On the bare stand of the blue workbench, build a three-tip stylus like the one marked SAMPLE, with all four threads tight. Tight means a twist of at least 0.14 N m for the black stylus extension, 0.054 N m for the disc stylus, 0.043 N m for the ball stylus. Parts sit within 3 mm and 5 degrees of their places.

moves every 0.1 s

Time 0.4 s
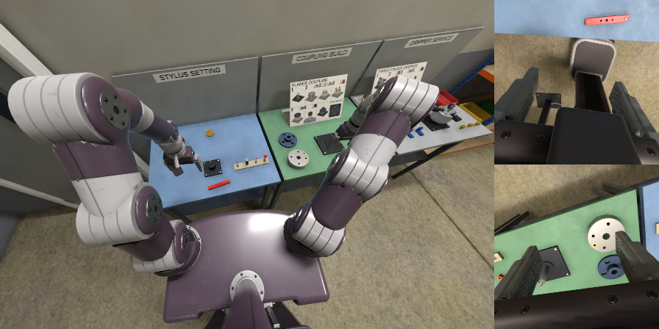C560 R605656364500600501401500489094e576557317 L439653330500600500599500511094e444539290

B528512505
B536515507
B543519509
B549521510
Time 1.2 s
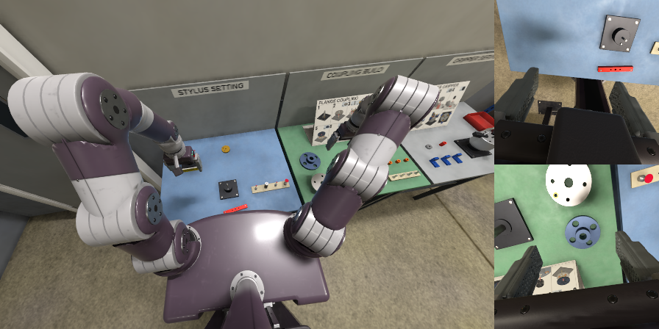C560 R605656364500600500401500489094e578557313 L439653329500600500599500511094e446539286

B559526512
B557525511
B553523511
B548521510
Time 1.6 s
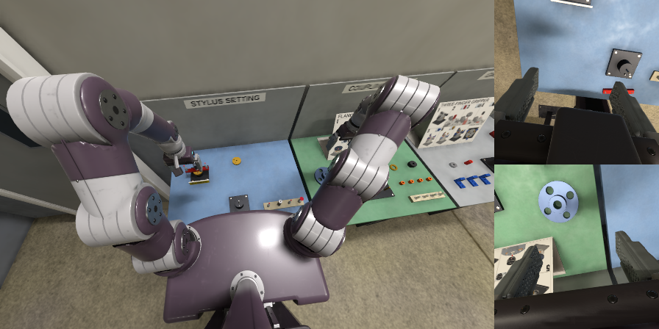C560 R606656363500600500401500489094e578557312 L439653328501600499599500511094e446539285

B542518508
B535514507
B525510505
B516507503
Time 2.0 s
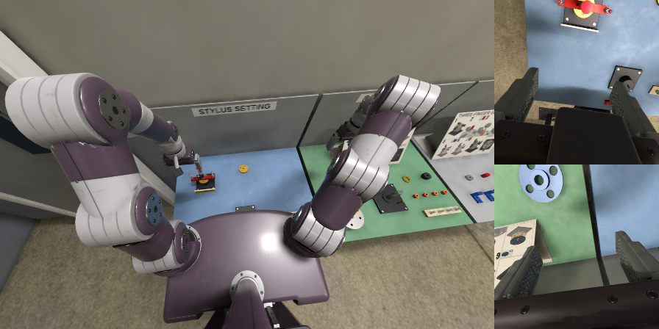C560 R606656362500600500401500489094e578557313 L439654328501600499599499511094e446539286

B508504502
hold
hold
hold
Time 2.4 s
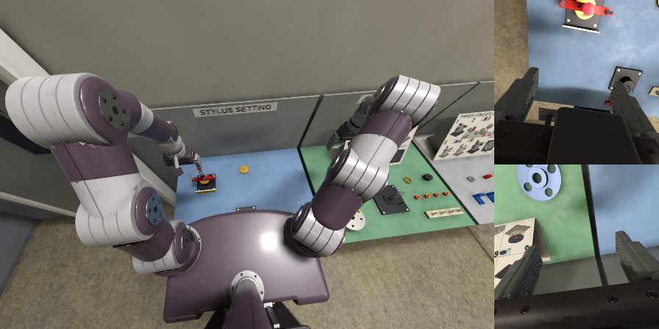C560 R606656363500600501401500489094e576557316 L439653329500600500599500511094e444539289

hold
hold
hold
hold
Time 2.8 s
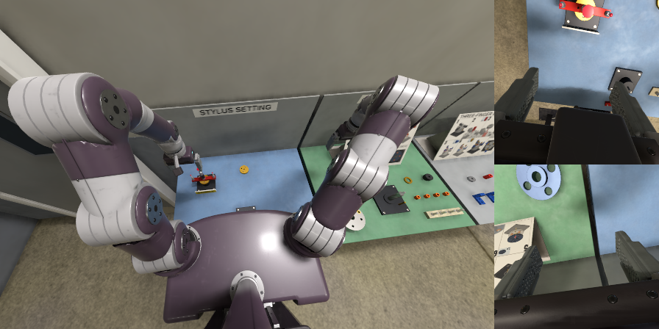C560 R606656363500600500401500489094e576557316 L439653329500600499599500511094e444539288

hold
R489505499 L491509498
R477512502 L482520499
R466518505 L472530501
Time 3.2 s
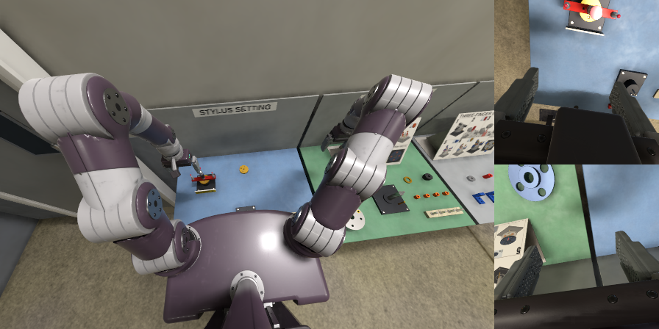C560 R599660365500600500401500489094e574557318 L434659329501600499599499511094e441541293

R458522506500500500497 L466537500
R454525505 L463540499
R455525504 L465539498501499501500
R456524505 L472531498
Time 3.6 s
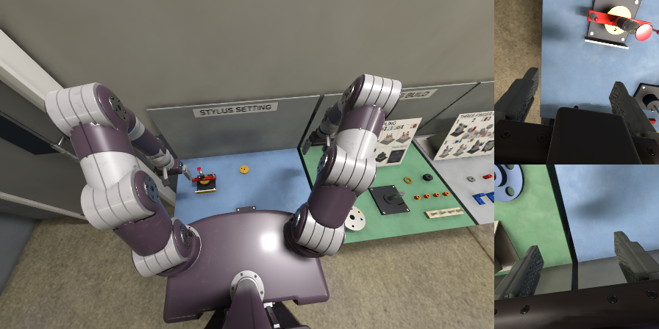C560 R580672367500600500401500489091e567561323 L420677329501600499599499512094e430553303

R456525504 L480521498
R456526504 L489511498
R456526505501500500497
R455526506501500500507
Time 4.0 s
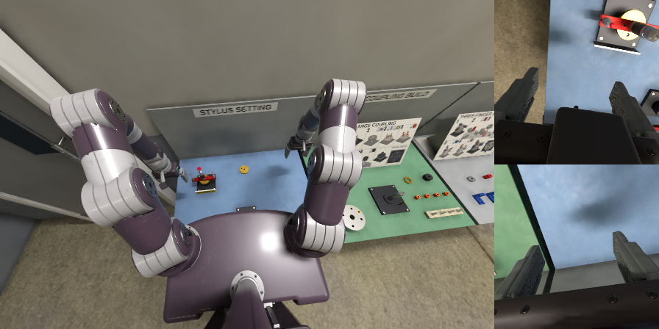C560 R560684369501600500401501489088e556567331 L416681329500600500599500511094e425558306

R456525506
R456525506
R455526505
R455526505
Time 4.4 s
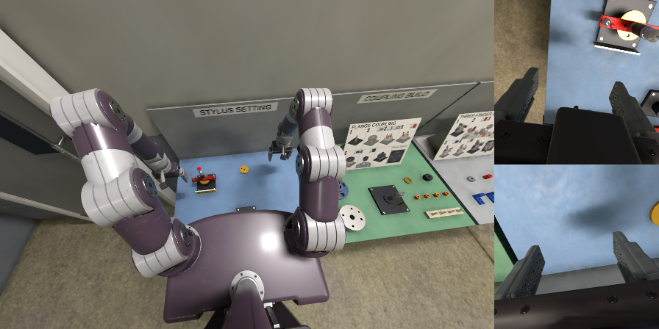C560 R540696372501600500401501489088e543576337 L416681329500600500599500512094e425558306

R456526505500500501497
R456526506500500501507
R456526506
R455526506
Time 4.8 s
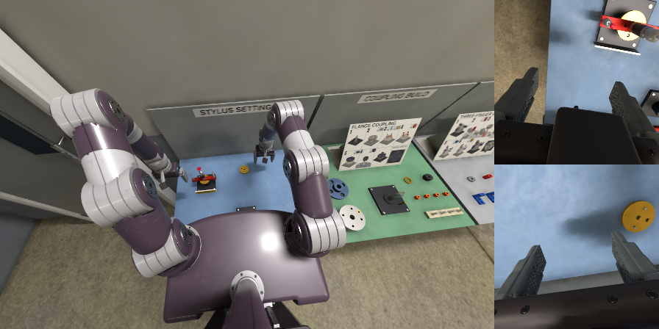C560 R520708374501600499401501489085e529589340 L416681328500600500599500512094e426558306

R456525506
R457525506
R458524506501499501497
R466520504
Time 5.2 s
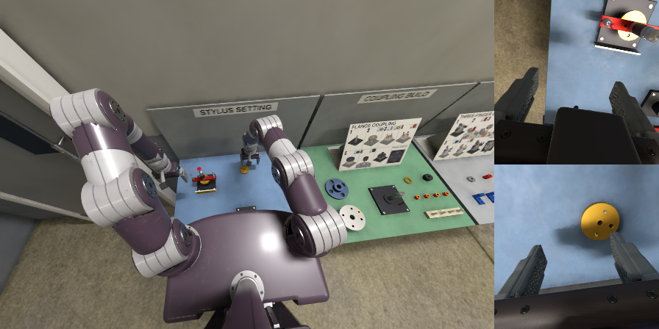C560 R501719377501600499401501488082e517603339 L416681328500600500599500512094e426558306

R476514503501500501500
R488507501
hold
hold
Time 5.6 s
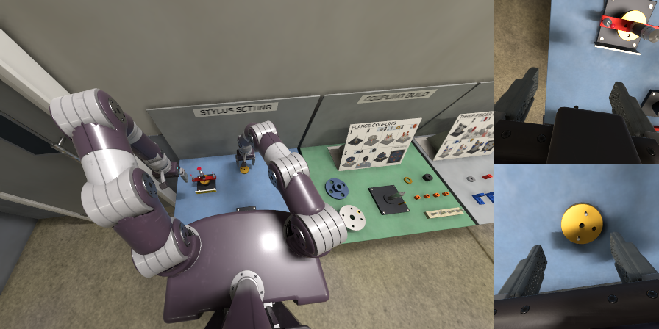C560 R496722377500600500401500489082e513609338 L416681328500600500599500512094e426558306

hold
R501499500
hold
L501498499
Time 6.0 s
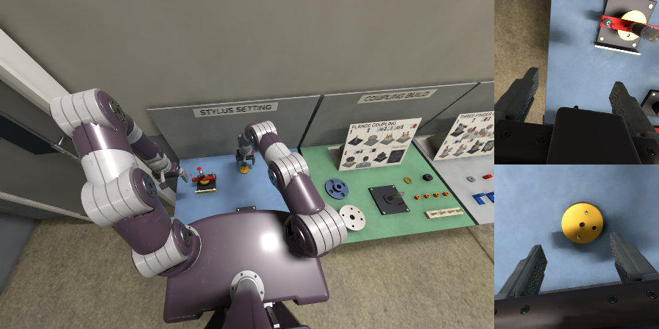C560 R496722378500600500401500489082e514609338 L416681328500600500599500512094e426558306

L502498499
hold
hold
hold
R498503493
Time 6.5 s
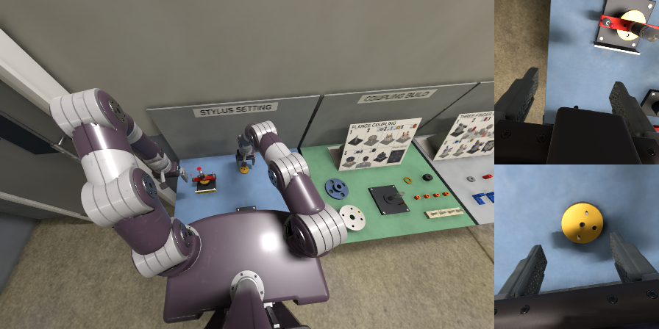C560 R496722378500600500401500488082e513609338 L416681328500600500599500512094e426558306

R495508487
R495514487
R496518491
R498517494
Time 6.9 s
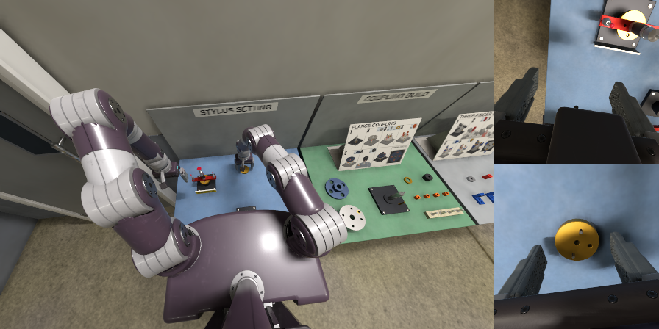C560 R494728373500600500401500489082e511614337 L416681329500600500599500512094e426558306

R500513498
R501507499
hold
hold
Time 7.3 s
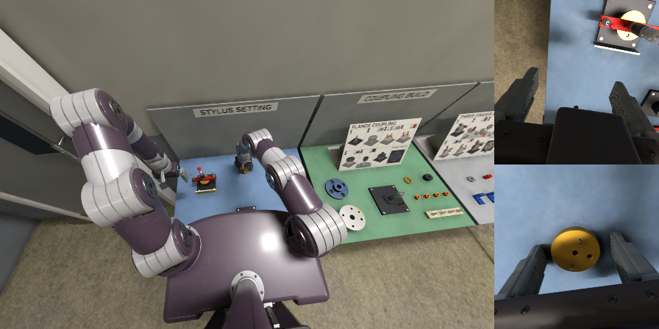C560 R494732373500600500401500489082e511617337 L416681328500600500599500512094e426558306

hold
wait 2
R502498499
hold
hold
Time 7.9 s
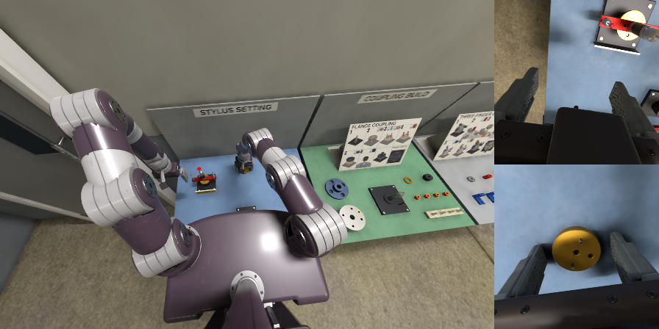C560 R494731373500600500401500489082e511617337 L416681328500600500599500512094e426558306

hold
R501499499500500500460
R501499499500500500460
R501499499500500500460
R500499499501500500460
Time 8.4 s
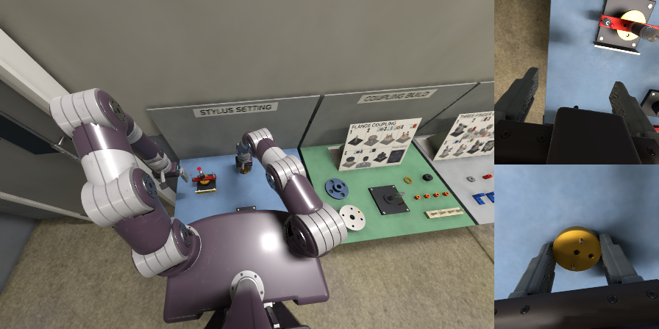C560 R494731372500600500401500489057e511617337 L416681328500600500599500512094e426558306

R500499499501500500490
R501499499500500500490
R501496499500500500490
R501490499
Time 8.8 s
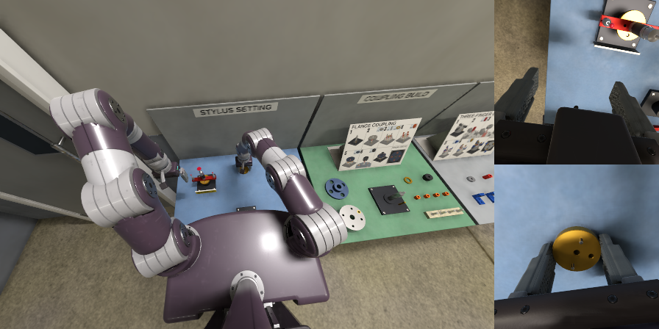C560 R494731373500600501401500489057e511616337 L416681328500600500599500512094e426558306

R501481499
R501472500
R501471499
R501476499499500500500
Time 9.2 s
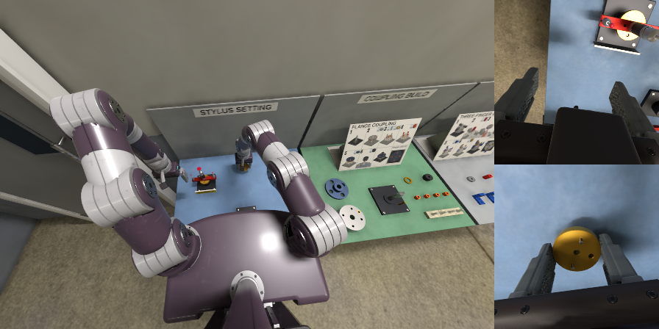C560 R494721373500600501401500488057e511606337 L416681328500600500599500512094e426558306

R501484499
hold
R501498499
hold
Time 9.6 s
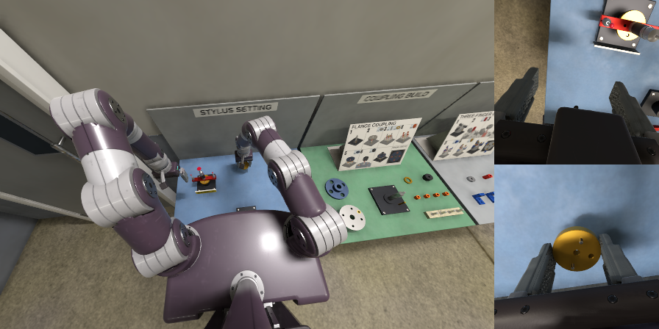C560 R494717372500600500401500488057e511602337 L416681328500600500599500512094e426558306

hold
R496494492500493500500
R491490486500486500500
R488488483500483500500
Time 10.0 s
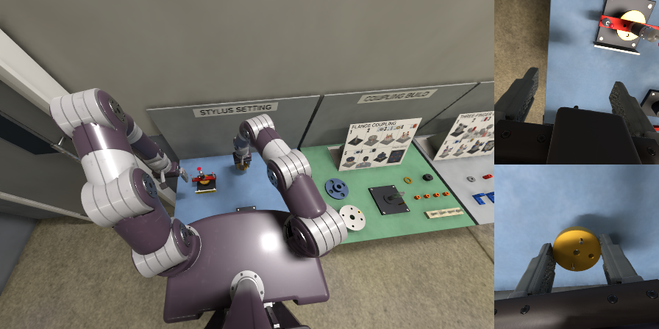C560 R491714368500600500403500475057e509599335 L416681328500600500599500512094e426558306

R487487481500481500500
R488487481500481500500
R488488481500481500500
R488488481499481500500
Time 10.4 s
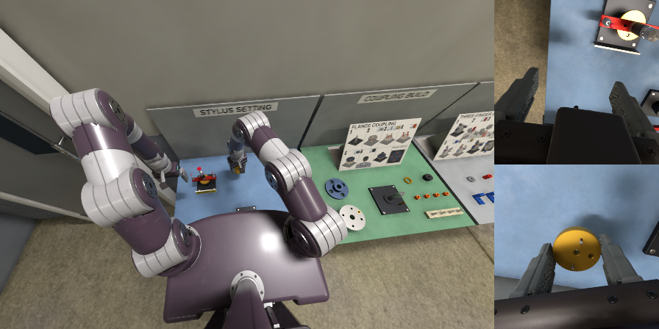C560 R485709360500600501415501447057e505592331 L416681329500600500599500512094e426558306

R488488482499482500500
R489488483500483500500
R490489485500482500500
R495493490499473500500
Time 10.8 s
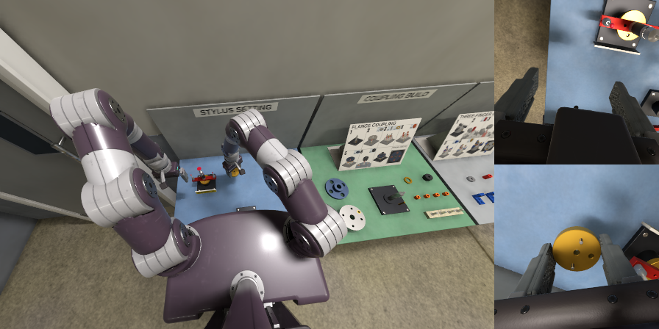C560 R480705354500600501435501424057e501587326 L416681329500600500599500512094e426558306

R499498496499463500500
R501500499500458500500
R502499500500457500500
R502499500500458500500
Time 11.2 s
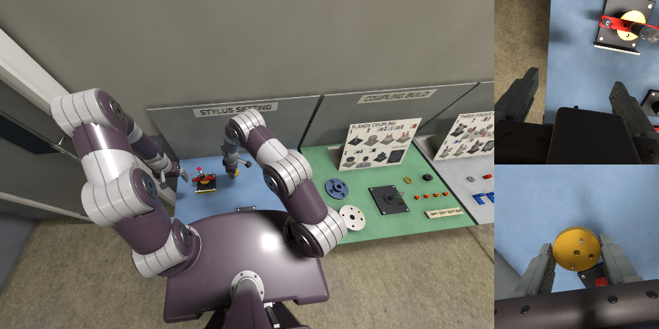C560 R480705354500600501493501400057e500587326 L416681329500600500599500512094e426558306

R501499499500457500500
R501499499500457500500
R501498499500460500500
R501499499500476500500
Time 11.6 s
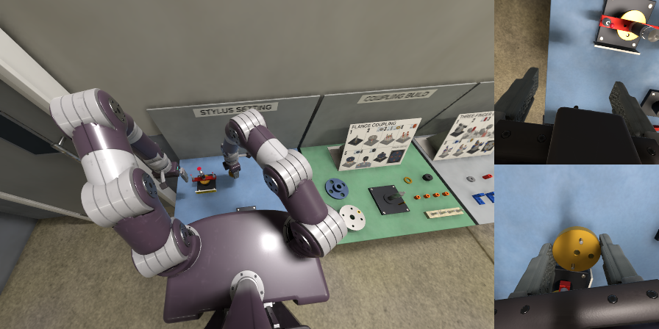C560 R480705354500600501551500414057e501587326 L416681329500600500599500512094e426558306

R501499499500492500500
hold
hold
B497500500
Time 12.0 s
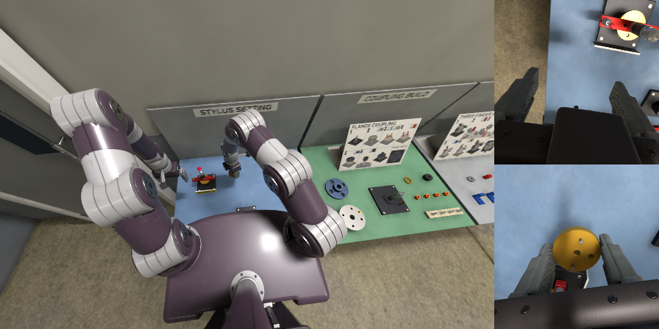C560 R480705353500600500553500416057e501587326 L416681329500600500599500512094e426558306

B488498500
B476496500
B464494500
B453493500
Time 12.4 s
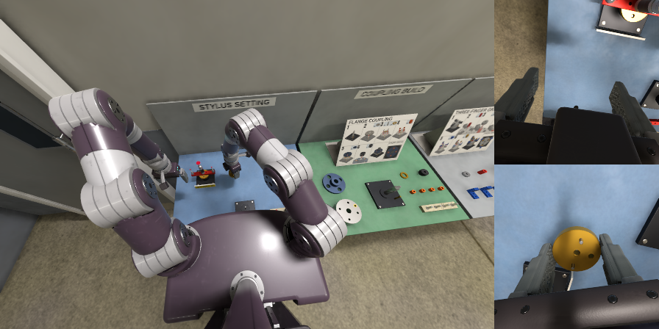C560 R481705352500600500553500415057e500586326 L417681327500600500599500512094e426557306

R502497496 B445492500
B441491500
B440491500
B442492500
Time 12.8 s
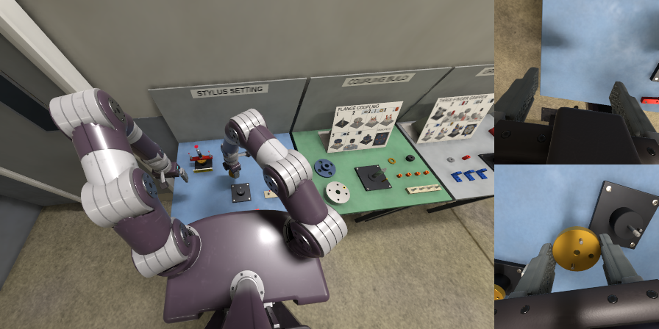C560 R480704354500600501553500415057e499586330 L416680329500600500599500512094e425557310

B446492500
B453493500
B462494500
B474496500
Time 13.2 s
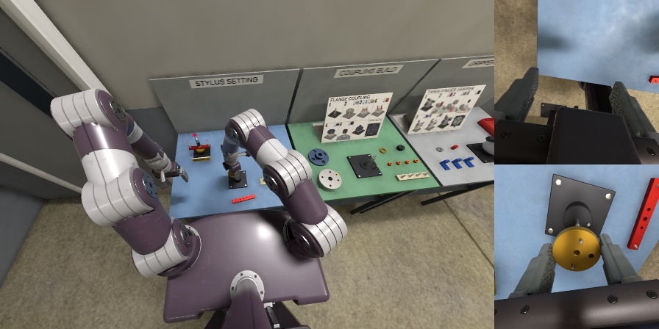C560 R480704355500600501553501415057e500587329 L416680330500600500599500512094e425558310

B487498500
hold
hold
hold
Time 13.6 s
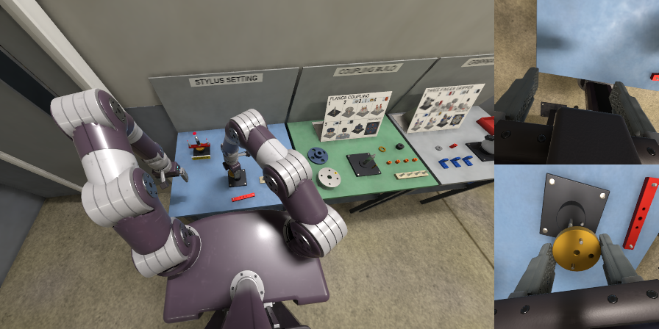C560 R480705354500600500553500415057e501587325 L416681329500600500599500512094e426558306

hold
hold
hold
hold
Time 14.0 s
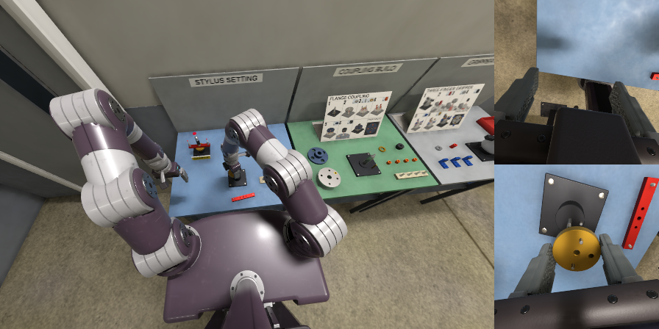C560 R480704354500600501553500415057e500586326 L416681329500600500599500512094e426558307

hold
hold
R502500500
R505503503500499500500
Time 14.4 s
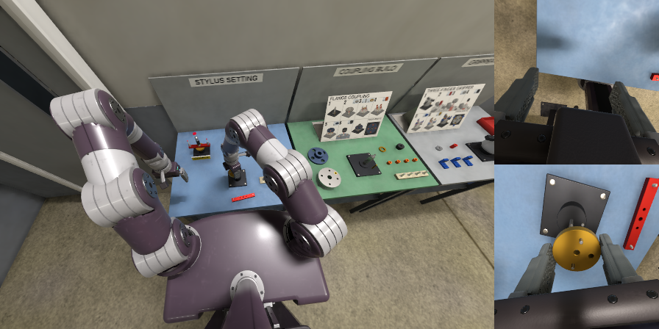C560 R481705354500600500553500416057e501587326 L416681329500600500599500512094e426558306

R509506508
R509509509500499501500
R507510506
R504508502
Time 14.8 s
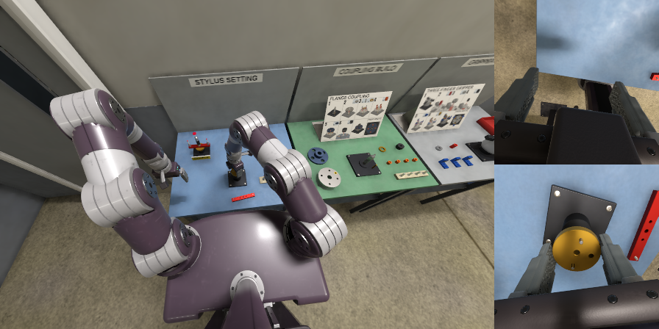C560 R483709358500600500555500416057e503591329 L416681329500600500599500512094e426558306

R501505500
R500505499
R500505499
R501502500
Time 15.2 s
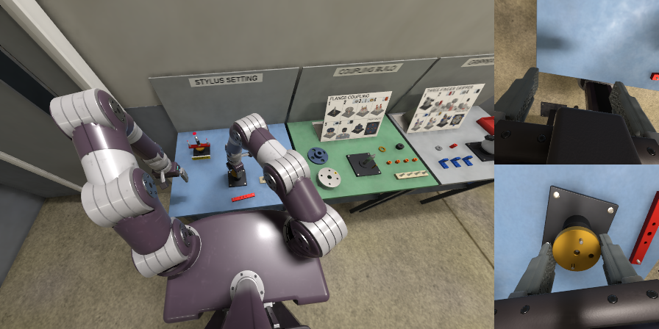C560 R483712358500600500555500416057e502594330 L416681329500600500599500512094e426558306

hold
hold
R500506499
R500512499
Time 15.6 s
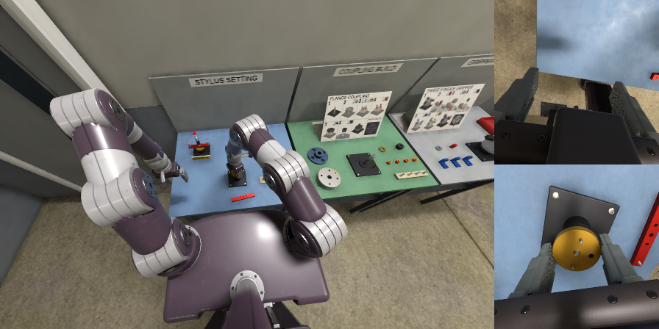C560 R483714358500600500555500416057e502595330 L416681329500600500599500512094e426558306

R501512500
R501510500
R500508499
R500506499500500500515
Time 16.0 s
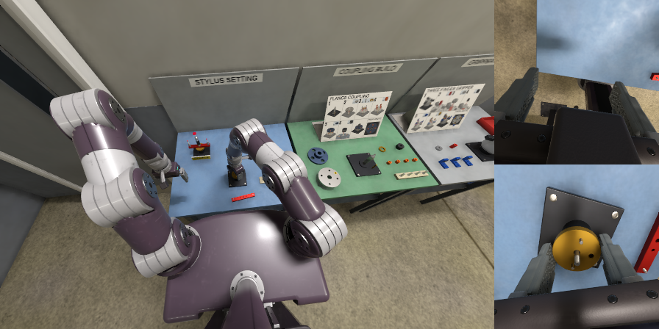C560 R483719358500600500555500416057e502600330 L416681329500600500599500512094e426558306

R501503500
hold
hold
hold
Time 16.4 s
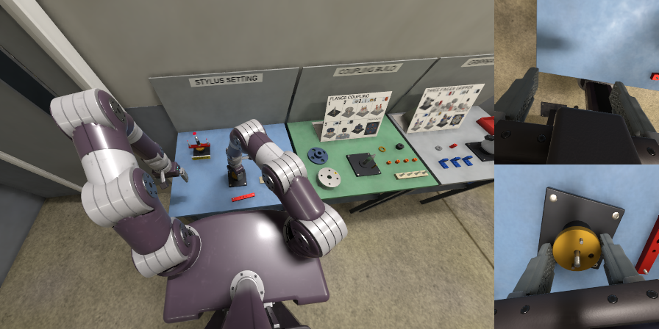C560 R483719358500600500555500416072e502600331 L416681329500600500599500512094e426558307

hold
hold
R501499498
hold
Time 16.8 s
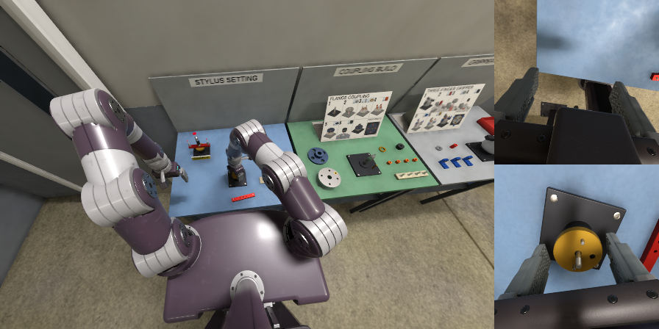C560 R483719358500600500555500416072e502601330 L416681329500600500599500512094e426558306

hold
hold
R501489499500495500500 L511504499500505500497
R501479499500489500503 L522510498500511500492
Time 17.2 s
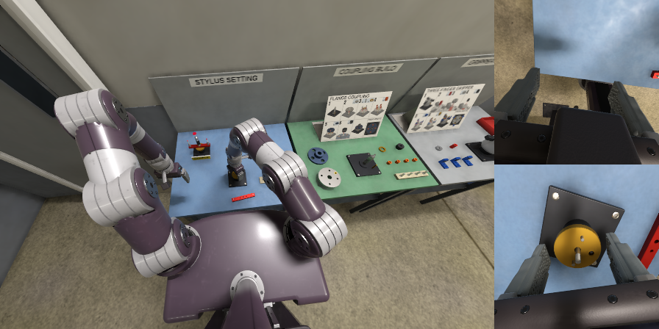C560 R484716358500600500559500419072e502599330 L419682329500600500600500506086e427558307

R504473499500486500500 L530513497500514500500
R510472500500485500491 L534515497500517500495
R526482501500487500500 L535516498501518500500
R541495502500489500494 L536517498501518500495
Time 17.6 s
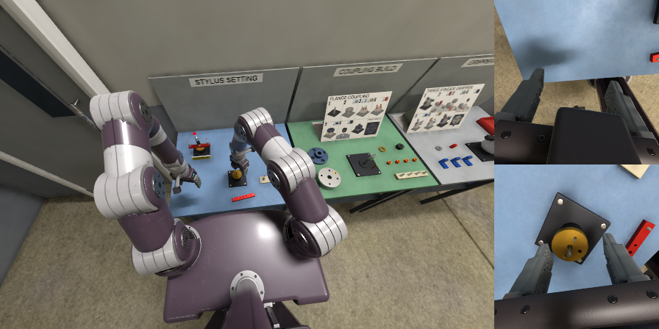C560 R491707358500600500575500433058e506589330 L433690328500600500598500481076e435563313

R547500502500491500500 L536517498500517500500
R549501502499491500493 L536517498500517500495
R548501502499491500500 L535517496500518500500
R548501502500491499494e518499505 L535517496501518500495e529516514
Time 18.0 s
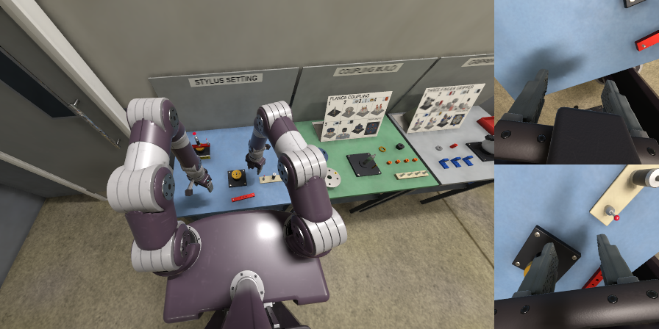C560 R512708360500600500583500445045e519587335 L448698327500600499589500455066e446570317

R548501501501491499500e515500503 L535517496501518500500e530516515
R548501503500492500494e535500509 L534517496500518500496e517510508
R547501503500492501500e520501505 L534517497500517500500e532518506
R545501502500492500497e533501505 L535517497501517500495e519510505
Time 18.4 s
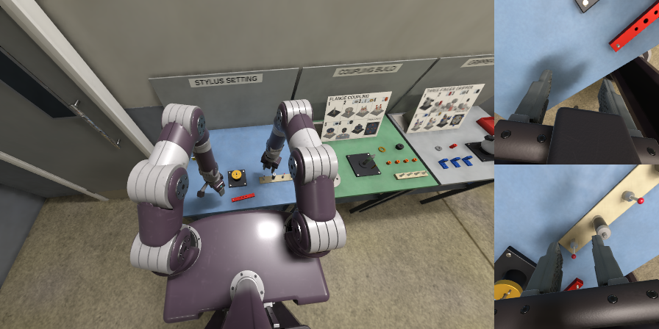C560 R532710361500600500590500457036e534587338 L463706326500600499574500432057e460578322

R536501502500493500500e519502502 L534517496501518500500e533518503
R524500500500495499500e518503501 L534517497501518500495
R513499500e510501501 L533517496500518500500
Re503501502 L533517497500518500495
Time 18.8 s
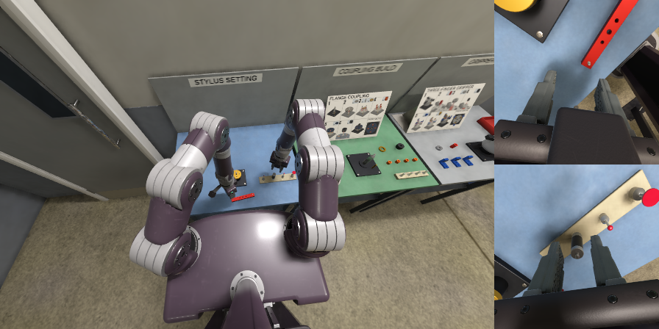C560 R541709362500600500592500462036e542586339 L478713325499600499552500415047e474585322

L533517497500518499500
R499499499500500500500 L532516498501517499497
L527514498501514499500
L521510498501511500500
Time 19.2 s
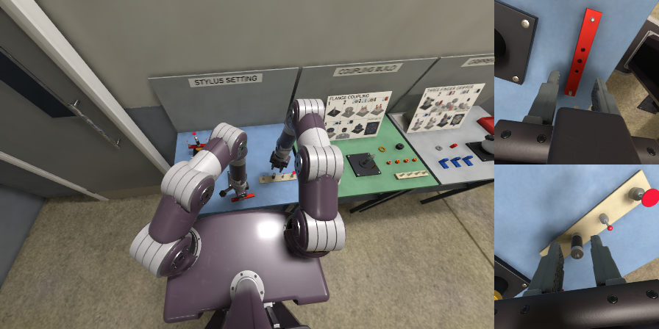C560 R541709362500600500592500462036e542586339 L491720324500600500531500405044e486593319

L512505499500507500500
hold
hold
hold
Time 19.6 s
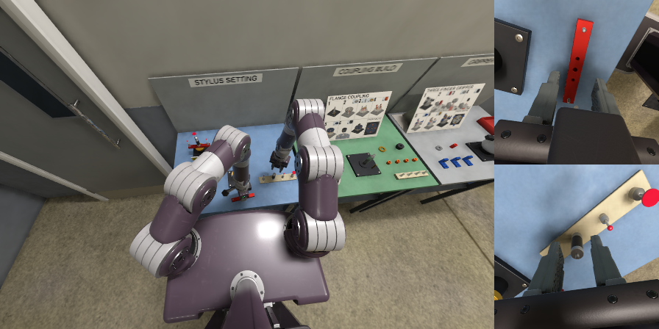C560 R541709362500600500592500462036e542586339 L493721324500600499527499404044e489594318

hold
hold
R499499498
R498499498 L498499499
hold
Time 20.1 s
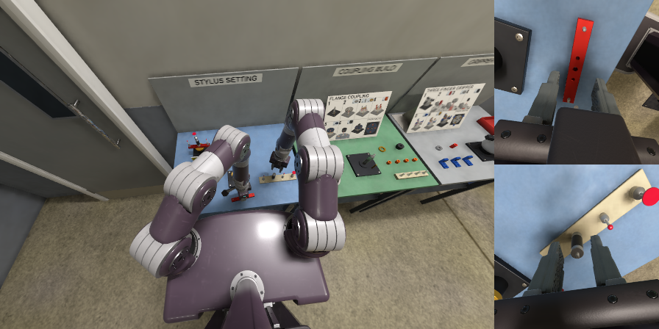C560 R541709362500600500592500462036e542586339 L493721324500600499527499404044e488594318

hold
hold
L501507500501501500500
L502515501
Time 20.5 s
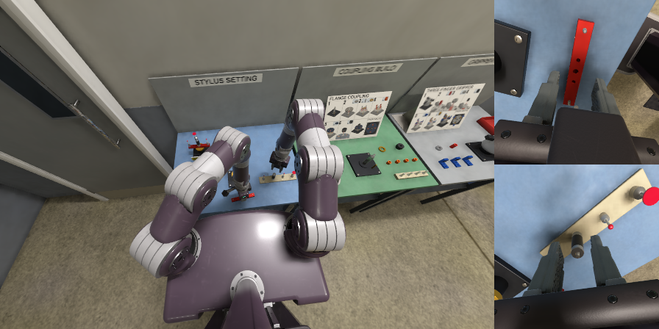C560 R541709362500600500592500462036e542586339 L493724325500600500526500404044e489596319

L501519500
L500519500
L499516500
L499512499
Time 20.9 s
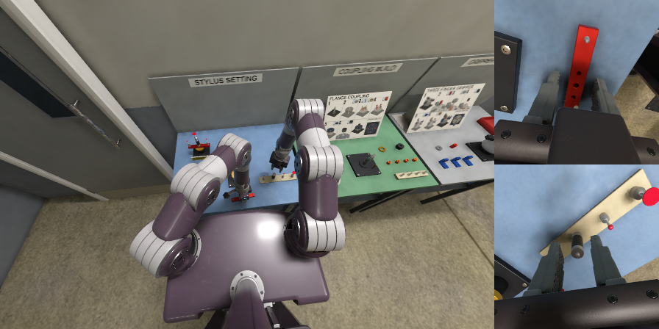C560 R541709362500600500592500462036e542586339 L493732325500600500526500403044e489604319

L500506499
hold
L499499499
hold
